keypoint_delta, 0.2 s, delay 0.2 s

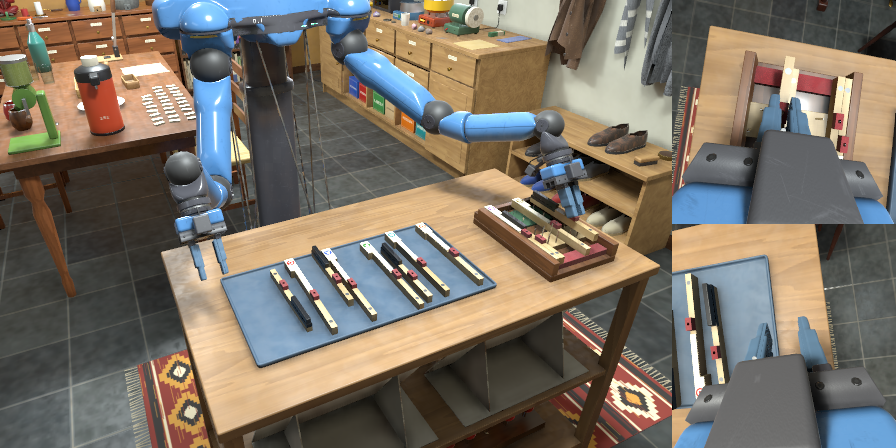R -270 647 874, 27 79 -55, -90 0 -44, 34. L 571 662 1112, 25 79 -56, -92 0 -40, 12. Base. Camera 775, -1 52 85, 100 2 0

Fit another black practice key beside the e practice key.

R500500500 L501507499512501506490501497 B500500500
